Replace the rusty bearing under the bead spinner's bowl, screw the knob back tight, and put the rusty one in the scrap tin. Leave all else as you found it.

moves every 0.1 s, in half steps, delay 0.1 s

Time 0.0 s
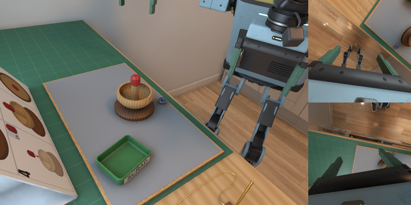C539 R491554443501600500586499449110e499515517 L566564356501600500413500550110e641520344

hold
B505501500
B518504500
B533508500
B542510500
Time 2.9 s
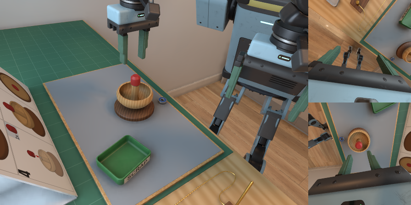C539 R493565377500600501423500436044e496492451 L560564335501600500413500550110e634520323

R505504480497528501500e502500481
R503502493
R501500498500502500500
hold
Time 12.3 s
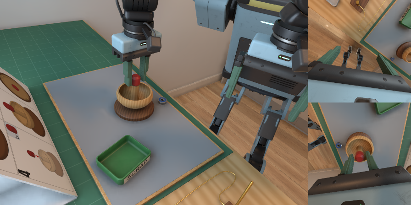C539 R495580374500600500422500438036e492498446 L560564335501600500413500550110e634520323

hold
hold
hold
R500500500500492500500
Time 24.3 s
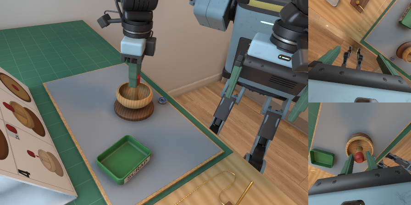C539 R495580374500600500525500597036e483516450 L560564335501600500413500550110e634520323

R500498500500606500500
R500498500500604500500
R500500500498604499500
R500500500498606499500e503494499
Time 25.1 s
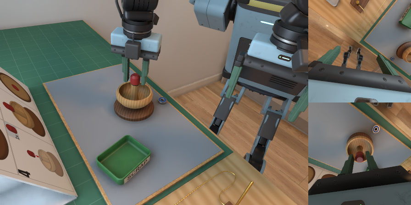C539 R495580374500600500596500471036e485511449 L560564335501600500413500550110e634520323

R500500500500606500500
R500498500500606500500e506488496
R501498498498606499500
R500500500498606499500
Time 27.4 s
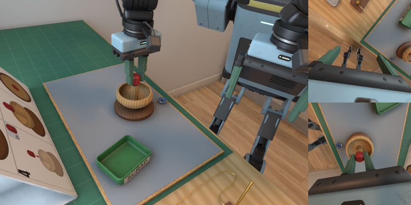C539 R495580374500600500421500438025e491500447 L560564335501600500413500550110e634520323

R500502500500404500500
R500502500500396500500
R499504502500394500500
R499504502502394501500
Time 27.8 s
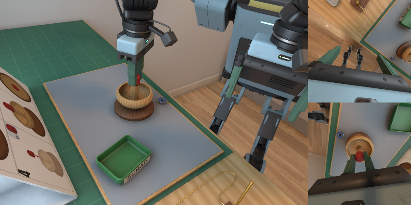C539 R495580374500600500464500407025e489503448 L560564335501600500413500550110e634520323

R499506502502396501500
R499506502502396501500
R499504502502394501500
R499506502502394501500e488524503
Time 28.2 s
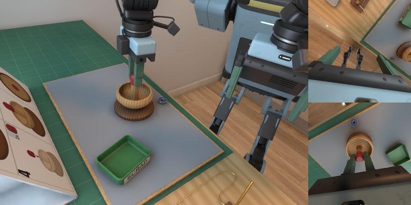C539 R495580374500600500542500409025e487507449 L560564335501600500413500550110e634520323

R499506502502394501500
R498504504502394501500
R498504504502394501500
R498506504502394501500
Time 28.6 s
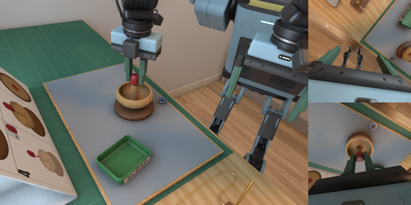C539 R495579374500600499597499477025e485511449 L560564335501600500413500550110e634519323

R499506502501394503500
R497506501501396503500e494518499
R497504501502396501500
R497504501501394503500
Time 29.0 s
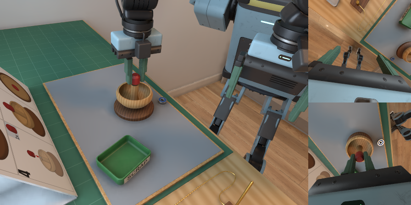C539 R495579374500600499589500546025e484514450 L560564335501600500413500550110e634520323

R497504501501394503500
R497504501501394503500
R497504501499394502500e495516502
R497504501502396501500
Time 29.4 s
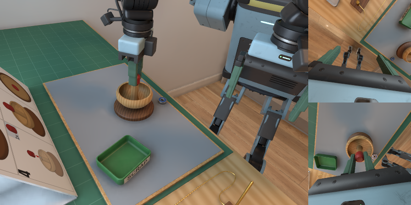C539 R495579374500600500528500596025e483516450 L560564335501600500413500550110e634520323

R497504501502394501500
R497504501499394502500
R497504501499396502500e496514500
R497504501502394501500
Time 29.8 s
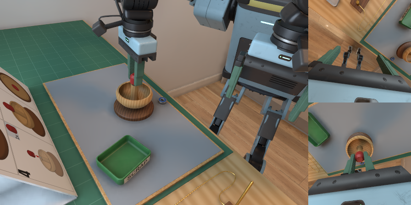C539 R495579374500600500442500582025e482518450 L560564335501600500413500550110e634520323

R497504501502418501500
R497506501500462500500
hold
hold
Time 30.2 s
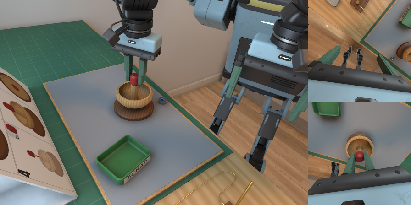C539 R495579374501600500407501537025e482520450 L560564335501600500413500550110e634520323

R497506501502500501511
hold
R500502500
hold
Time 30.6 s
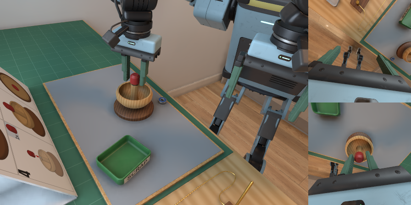C539 R495580374500600500407500537036e482520450 L560564335501600500413500550110e634520323

R501498498499508502500
R500500500499546502500
R500500500498584499500e501496503
R500500500498602499500
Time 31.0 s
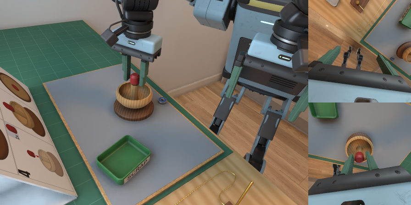C539 R495580374499600500413499550036e482519450 L560564335501600500413500550110e634520323

R500500500500606500500
R500498500501606498500e503492499
R500500500499606497500
R500500500500604500500
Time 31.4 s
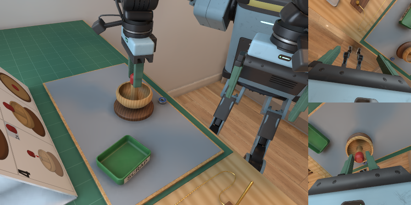C539 R495580374500600500465500594036e483517450 L560564335501600500413500550110e634520323

R500500500500604500500e504490497
R500500500500606500500
R500500500500606500500
R501498498500606500500e504488500
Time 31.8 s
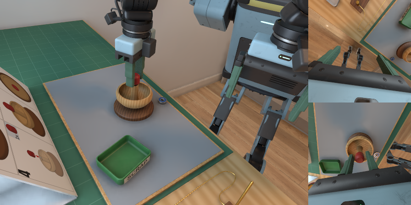C539 R495580374500600500552500585036e483515450 L560564335501600500413500550110e634520323

R500498500500606500500
R500500500500606500500
R500500500498606499500e504490502
R502500501498604499500
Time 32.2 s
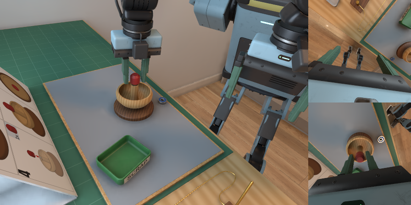C539 R495580374500600500598500521036e485512449 L560564335501600500413500550110e634520323

R500498500500604500500
R500500500500606500500
R500500500498606499500e504490500
R502500501498606499500
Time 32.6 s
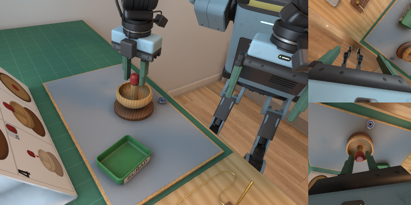C539 R495580374500600500583500444036e486509449 L560564335501600500413500550110e634520323

R500500500500606500500
R500498500500606500500
R500498500498604499500
R500500500498604499500
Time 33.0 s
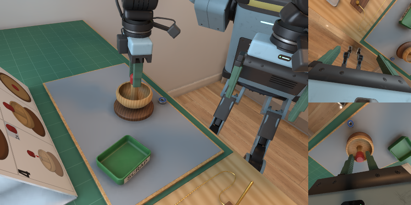C539 R495579374500600500516500401036e488505448 L560564335501600500413500550110e634520323

R500500500500604500500e509486495
R500500500500606500500
R500500500498598499500
R500498500498560499500
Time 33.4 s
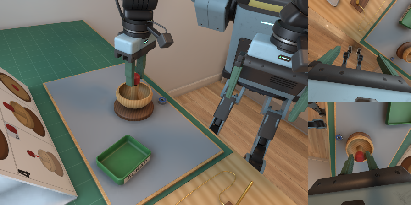C539 R495579374500600500441500419036e490502447 L560564335501600500413500550110e634520323

R502500501500522500500
hold
hold
R500500500500498500464
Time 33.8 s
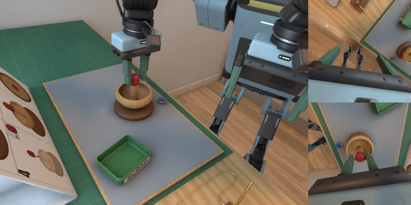C539 R495579374500600500421500439036e491500447 L560564335501600500413500550110e634520323

hold
hold
R500500500
R500500500500492500500
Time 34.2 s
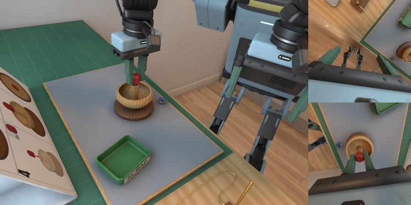C539 R495579374500600500421500438025e491500447 L560564335501600500413500550110e634520323

R500500500500456500500
R500502500500416500500
R500502500502398501500
R500504500502394501500
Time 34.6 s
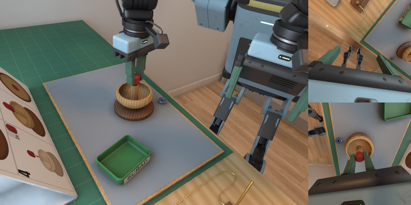C539 R495579374500600500446500416025e490502448 L560564335501600500413500550110e634520323

R499504502500394500500
R499504502500394500500
R499504502502394501500
R499504502502396501500e488524503
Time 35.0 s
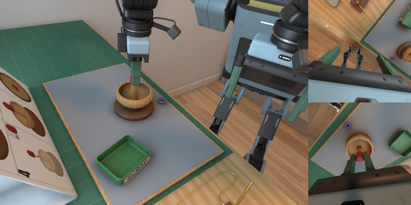C539 R495579374500600500523500403025e488506449 L560564335501600500413500550110e634520323

R499504502502396501500
R499504502502394501500
R499504502502394501500
R499504502502394501500
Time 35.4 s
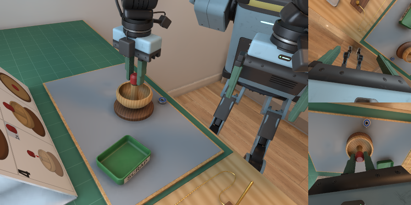C539 R495579374500600500586499449025e486510449 L560564335501600500413500550110e634520323

R499504502501394503500
R499504502501394503500e493518501
R499504502501394503500
R497504501502396501500
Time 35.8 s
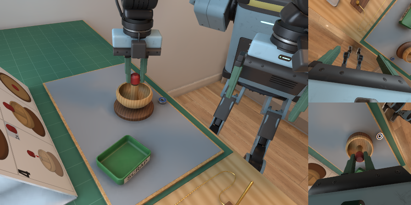C539 R495579374500600500596500527025e484513450 L560564335501600500413500550110e634520323

R499502502502396501500
R499502502501394503500
R499502502501394503500e495514502
R497502501500394500500
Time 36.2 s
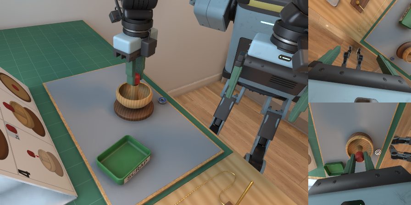C539 R495579374500600500547500588025e484515450 L560564335501600500413500550110e634520323

R497502501500394500500
R499500502499396502500
R499500502501394503500e496512500
R500500500502394501500
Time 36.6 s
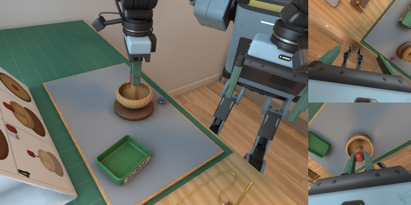C539 R495579374500600500469500595025e483517450 L560564335501600500413500550110e634520323

R500502500500394500500
R500500500500402500500
R499498502500440500500
R500494500500478500500
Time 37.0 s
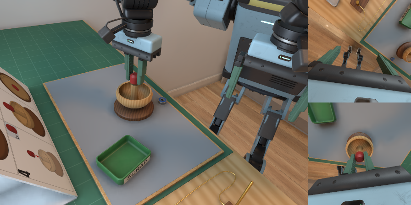C539 R495579374500600500411500546025e482519450 L560564335501600500413500550110e634519323

R500490500
R500486500
R500490500
R500496500
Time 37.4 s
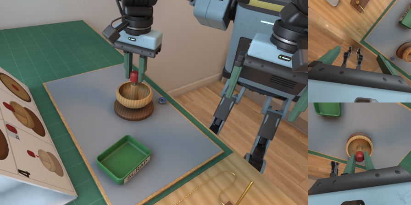C539 R495577374500600500407500537025e482519450 L560564335501600500413500550110e634519323

hold
hold
R500488500
R500478504
R500480518
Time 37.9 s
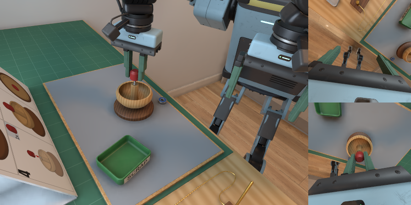C539 R495576374500600500407500537025e482518450 L560564335501600500413500550110e634519323

R498492537e494512535
R498520559
R499546577
R497558585
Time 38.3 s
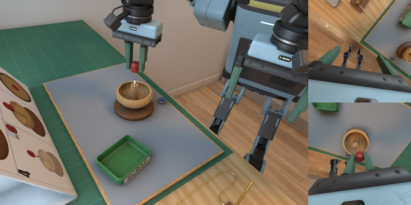C539 R495575382500600500407500537025e481520458 L560564335501600501413500550110e634520323

R498564583
R498568570502500501500
R499572553
R500566529
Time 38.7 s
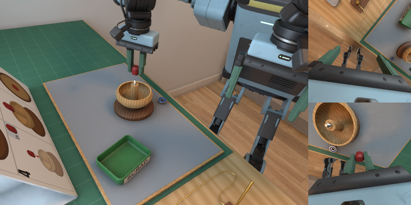C539 R495589400500600500407500537025e481530475 L560564335501600500413500550110e634520323

R499556511
R499538502
R500520500
hold
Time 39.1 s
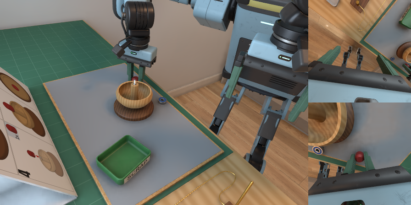C539 R495601404500600500407500537025e481534478 L560564335501600500413500550110e634520323

R500502500
hold
hold
R500502500500502500515
hold
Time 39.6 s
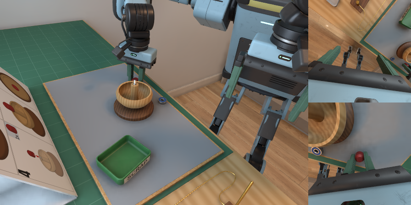C539 R495602404500600500407500537025e481534478 L560564335501600500413500550110e634520323

R498502499500500500500
hold
R500492500
R502482501
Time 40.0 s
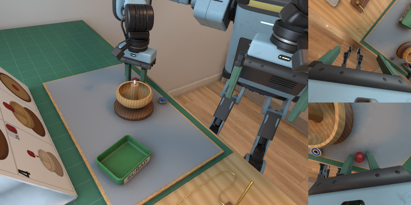C539 R495602404500600500407500537040e481534478 L560564335501600500413500550110e634520323

R500464500
R500442500
R502428496e501488503
R502424492e500484496
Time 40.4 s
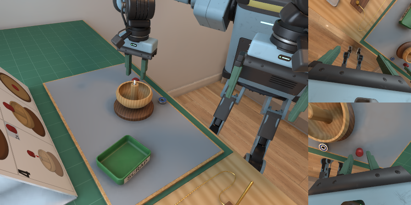C539 R495592403500600500407500537040e481533479 L560564335501600500413500550110e634520323

R500432476e499470475
R501442452e497460452
R502456430e497458428
R502468412e500458411
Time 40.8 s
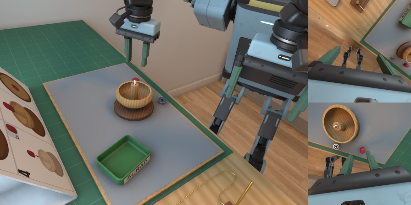C539 R495579398500600500407500537040e481527473 L560564335501600500413500550110e634520323

R501478410
R503486419
R502496441
R500504467
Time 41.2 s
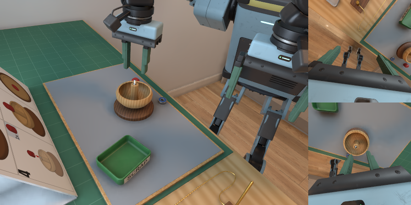C539 R495574378500600501407499537040e482519455 L560564335501600500413500550110e634520323

R500508487498500499500
R500504496
R499500497
hold
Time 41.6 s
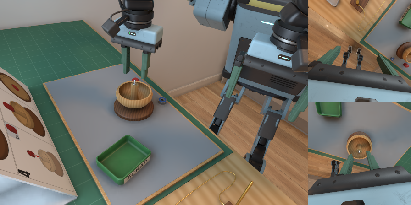C539 R495575375500600500407500537040e482518450 L560564335501600500413500550110e634520323

hold
hold
R500510500
R500520500
R500532500
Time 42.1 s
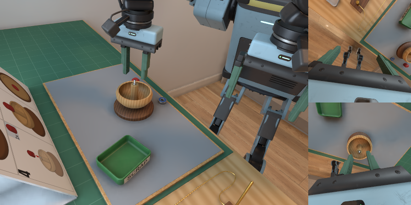C539 R495575374500600500407500537040e482518450 L560564335501600500413500550110e634520323

R500542500
R499544502
R500536500
R500524500
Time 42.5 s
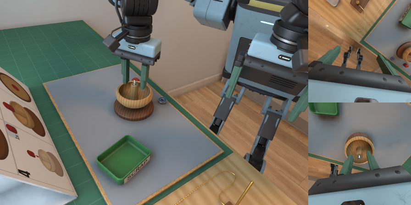C539 R495583374500600500407500537040e482521450 L560564335501600500413500550110e634520323

R500512500
hold
R500502500
hold
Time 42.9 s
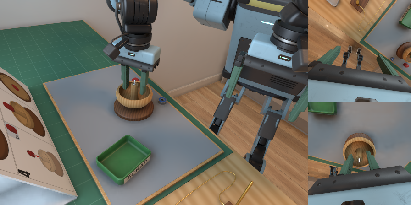C539 R495587375500600500407500537040e481522450 L560564335501600500413500550110e634520323

hold
hold
R500500500500500500460
hold
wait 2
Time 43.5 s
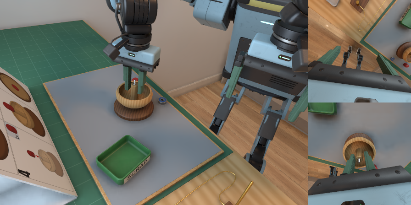C539 R495587375500600500407500537021e481522450 L560564335501600500413500550110e634520323

hold
hold
R500494500
R500486500
R500470500
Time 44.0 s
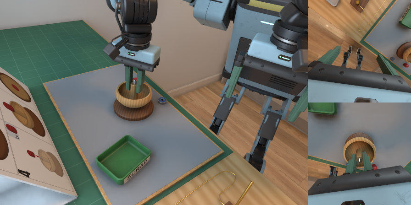C539 R495586375500600500407500537019e481522450 L560564335501600500413500550110e634520323

R502452501500502500500e503488504
R502440501e504486502
R500436500500504500500
R500434500
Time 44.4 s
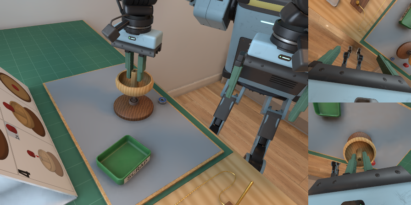C539 R495576374500600500408500539019e482519450 L560564335501600500413500550110e634519323

R502432501502502501500
R493444505502502501500
R481466511500504500500
R464498520
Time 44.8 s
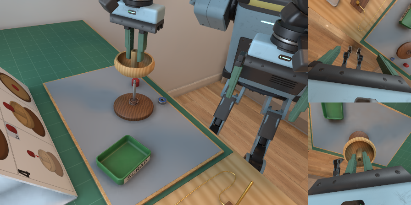C539 R494563375500600500409500541019e484514451 L560564335501600500413500550110e634519323

R448528530500504500500
R436550536500506500500
R430558540500506500500
R430562540500504500500e488546539
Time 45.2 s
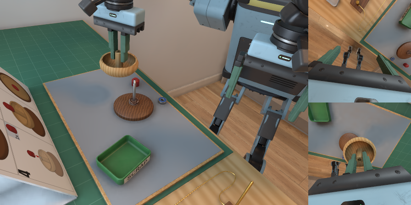C539 R482570382500600500410500544019e482518458 L560564335501600500413500550110e634519323

R433562539500504500500e492540536
R444564533e494532526
R461566521499504502500
R478564514
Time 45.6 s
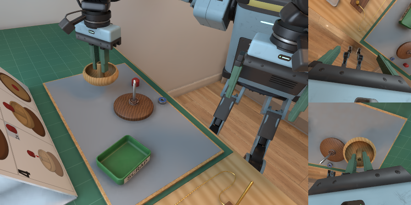C539 R469584390500600500411500546019e480526465 L560564335501600500413500550110e634520323

R490554506500502500500
R498536499500502500500
R501520498
hold
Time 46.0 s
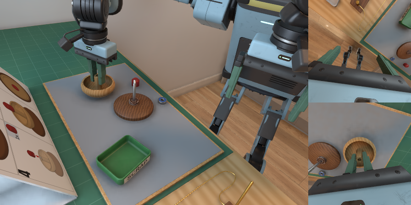C539 R467594391500600500412500548019e479530466 L560564335501600500413500550110e634520323

R500502500
hold
hold
R500502500500500500527
hold
